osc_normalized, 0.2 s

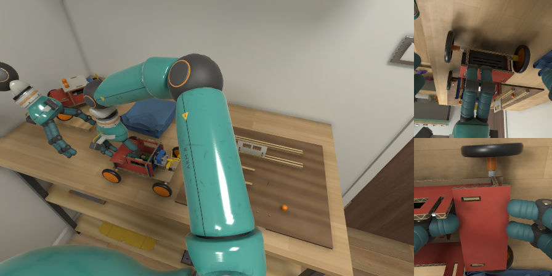R 494 76 76, 1 2 -100, 26 96 2, 42, tips 0 -30 130, 12 29 131, -12 29 131. L 516 192 139, -4 -57 -82, 100 -7 0, 120, tips 0 69 145, 12 -68 146, -12 -68 146. Base. Camera 40 -194 621, 71 -1 -71, 2 -100 3

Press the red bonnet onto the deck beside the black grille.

[0.000, 0.000, 0.000, 0.000, 0.000, 0.000, 0.32, 0.000, -0.025, 0.012, 0.000, 0.021, 0.003, 0.000, 0.025, 0.006, 0.000, 0.000, 0.000, 0.000, 0.000, 0.000, -0.89, 0.000, 0.000, 0.000, 0.000, 0.000, 0.000, 0.000, 0.000, 0.000, 0.000, 0.000, 0.000]
